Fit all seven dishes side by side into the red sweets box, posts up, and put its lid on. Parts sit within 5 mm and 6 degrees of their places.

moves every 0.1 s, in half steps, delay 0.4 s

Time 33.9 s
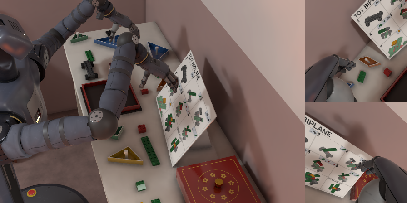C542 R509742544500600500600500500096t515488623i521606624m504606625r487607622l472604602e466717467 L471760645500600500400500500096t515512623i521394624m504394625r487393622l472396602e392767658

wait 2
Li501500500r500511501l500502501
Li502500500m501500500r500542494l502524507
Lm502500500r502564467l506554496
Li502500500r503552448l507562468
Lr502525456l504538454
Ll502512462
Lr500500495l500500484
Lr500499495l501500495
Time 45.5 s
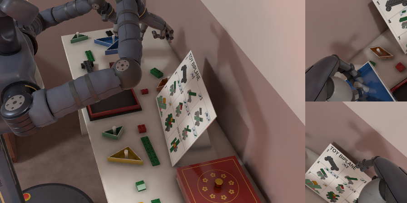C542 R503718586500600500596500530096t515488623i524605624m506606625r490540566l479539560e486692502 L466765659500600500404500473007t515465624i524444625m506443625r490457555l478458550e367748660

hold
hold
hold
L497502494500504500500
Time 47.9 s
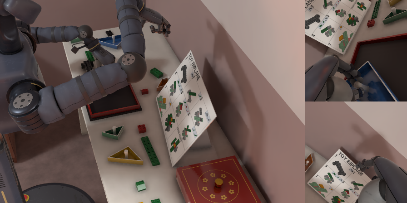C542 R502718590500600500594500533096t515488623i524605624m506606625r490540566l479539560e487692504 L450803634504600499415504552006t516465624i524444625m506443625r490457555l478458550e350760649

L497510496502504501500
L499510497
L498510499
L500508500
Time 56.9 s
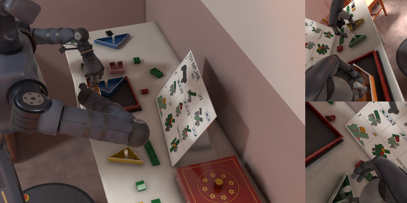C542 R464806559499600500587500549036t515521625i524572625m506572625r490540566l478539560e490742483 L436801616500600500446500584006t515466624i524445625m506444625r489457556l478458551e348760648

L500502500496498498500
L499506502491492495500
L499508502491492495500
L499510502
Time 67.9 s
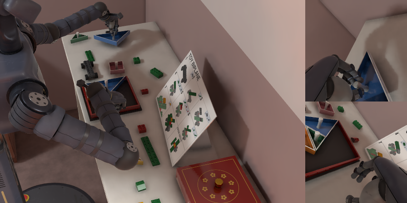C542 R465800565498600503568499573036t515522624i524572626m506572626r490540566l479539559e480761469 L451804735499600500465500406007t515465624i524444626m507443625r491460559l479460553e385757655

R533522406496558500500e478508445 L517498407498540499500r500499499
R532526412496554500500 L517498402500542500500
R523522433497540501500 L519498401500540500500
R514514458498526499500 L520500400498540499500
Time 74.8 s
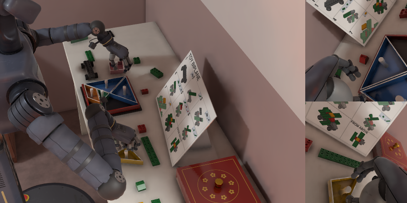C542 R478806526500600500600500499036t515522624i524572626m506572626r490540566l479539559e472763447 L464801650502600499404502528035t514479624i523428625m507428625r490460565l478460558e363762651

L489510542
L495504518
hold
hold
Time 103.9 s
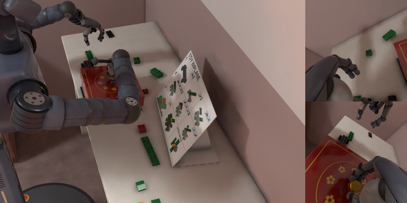C542 R459792615490599504481494598021t516528624i525563625m507564626r490543556l478542551e482745511 L435775665500600500421500439050t515486625i524421625m506421625r490460566l479461560e339753649

R500496500
hold
R500494500502500501500
R501494498506500501500
R502496496506498501500
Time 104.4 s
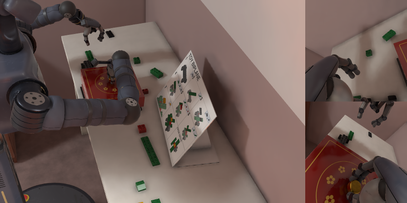C542 R459792615491599505481494598021t516528624i525563625m507564626r490543556l478542551e482745511 L435775665500600500421500439050t515486625i524421625m506421625r490460566l479461560e339753649

R502502496504498502500
R501506498503500504500
R500508500
R497506501
R493506501
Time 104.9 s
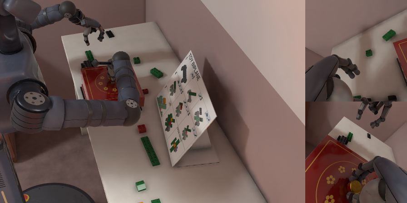C542 R459792615490599507480491598021t516528624i525563625m507564626r490543556l478542551e482746510 L435775665500600500421500439050t515486625i524421625m506421625r490460566l479461560e339753649

R492506502i496486495m498482491
R491504504501500503500
R491504504
R492504502
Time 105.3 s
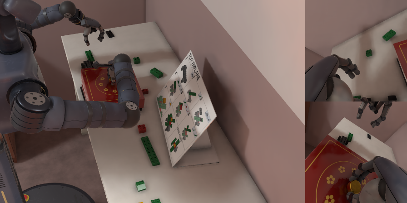C542 R458794615488599508481490598021t516528624i525563625m507564626r490543556l478542551e481748509 L435775665500600500421500439050t515486625i524421625m506421625r490460566l479461560e339753649

R492504502502500501500
R492506502500500500500
R494508503497500496500
R495508502497500494500
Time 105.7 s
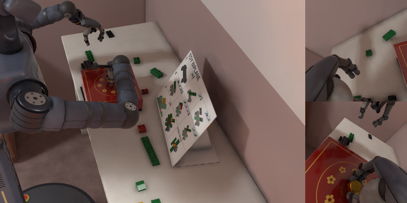C542 R457796616487599508481489598021t516528624i524563625m506564625r490543556l478542551e480749510 L435775665500600500421500439050t515486625i524421625m506421625r490460566l479461560e339753649

R495506502498502492500
R495506502498502492500
R495508502496500491500
R495508502496500491500
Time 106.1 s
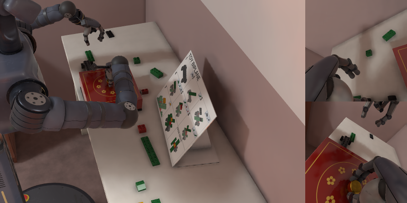C542 R455798617489599507480491598021t515528624i524563625m506564626r490543556l478542551e479749512 L435775665500600500421500439050t515486625i524421625m506421625r490460566l479461560e339753649

R496508503498500492500
R499506502498500495500
Re502492505
R501500498
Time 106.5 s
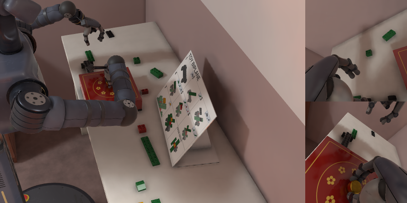C542 R455800617494600505480494598021t515528624i524563625m506564626r490543556l478542551e479748514 L435775665500600500421500439050t515486625i524421625m506421625r490460566l479461560e339753649

hold
hold
Rt502516495i499493498m499491496
Rt500499500i500499500m500499500
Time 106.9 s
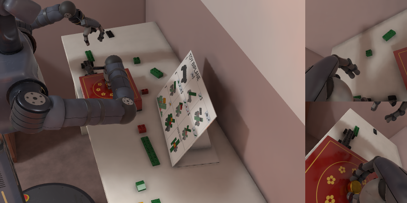C542 R454802618498600503479497598021t515528624i524563625m506564626r490543556l478542551e478748515 L435775665500600500421500439050t515486625i524421625m506421625r490460566l479461560e339753649

Rt500498500i500502500m500501500
Rt500498500i500503500m501503500
R501500498498500499500t500497500i500504500m500504500
R498498499t500494500i500508500m500507500r500499502l500499501
Rt500486500i499515500m500514500r500499504l501497503
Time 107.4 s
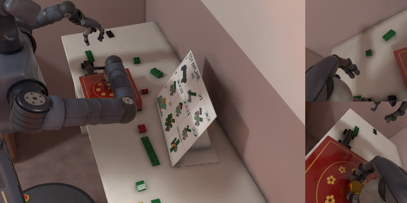C542 R454802618498600503479497598024t515526625i524564626m506566626r490543556l478542551e479747515 L435775665500600500421500439050t515486625i524421625m506421625r490460566l479461560e339753649

R500492500t500486500i499516500m500515499l501498505
R501478498r500499506l500499503
R499460497l500500502
R492440489r500499505l500500502
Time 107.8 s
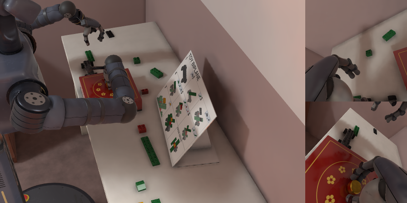C542 R454802617499600502480497598039t515519625i524573626m506574626r490542558l478540552e479747515 L435775665500600500421500439050t515486625i524421625m506421625r490460566l479461560e339753649

R481426476r500500502
R463426455498500499500r500500502
R450432437496500498500l500500502
R446436427e524466468
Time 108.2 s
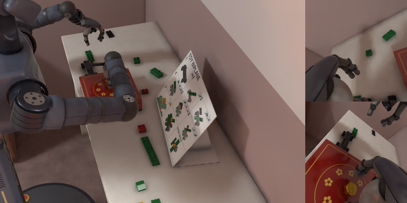C542 R454794617499600502480497598060t515509624i523584626m506585625r490541564l478539556e480743515 L435775665500600500421500439050t515486625i524421625m506421625r490460566l479461560e339753649

R448440428496500498500e521464473
R459450446l501500501e515468485
R472462467497500501500e509478491
R486478483e505488496
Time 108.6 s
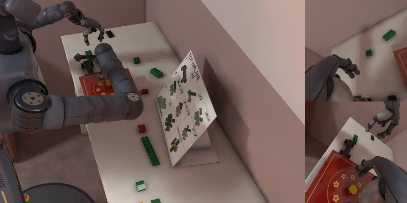C542 R444778604500600502480498598061t515509624i523584626m506585625r490541566l478539558e486736509 L435775665500600500421500439050t515486625i524421625m506421625r490460566l479461560e339753649

Re500498500
hold
hold
hold
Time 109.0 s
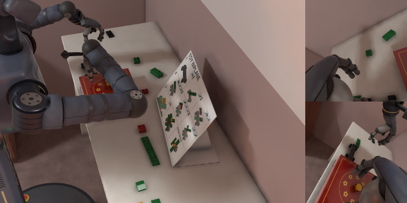C542 R438770596501600500480500598061t515509624i523584626m506585625r490541566l479539559e488732506 L435775665500600500421500439050t515486625i524421625m506421625r490460566l479461560e339753649

hold
hold
hold
R500500500
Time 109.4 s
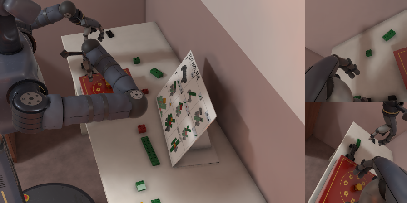C542 R438770596500600500480500598061t515509624i523584626m506585625r490541566l479539559e488732506 L435775665500600500421500439050t515486625i524421625m506421625r490460566l479461560e339753649

hold
hold
hold
hold
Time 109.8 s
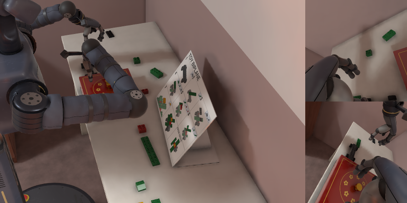C542 R438770596500600500480500598061t515509624i523584626m506585625r490541566l479539559e488732506 L435775665500600500421500439050t515486625i524421625m506421625r490460566l479461560e339753649

hold
hold
hold
hold
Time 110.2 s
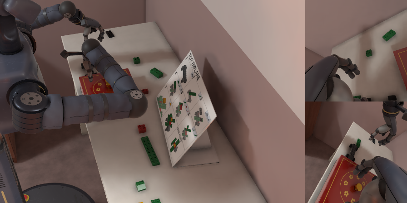C542 R438770596500600500480500598061t515509624i523584626m506585625r490541566l479539559e488732506 L435775665500600500421500439050t515486625i524421625m506421625r490460566l479461560e339753649

done
